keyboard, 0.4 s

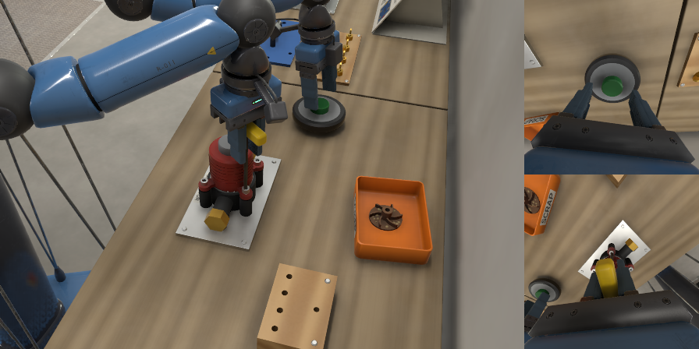R -16 554 629, -1 100 0, -79 -1 -62, 22. L 129 639 899, 13 99 -9, 55 0 83, 66. Base. Camera 711, 1 70 72, 100 -2 0

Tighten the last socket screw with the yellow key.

R> d1 f2 w1 q24 x22
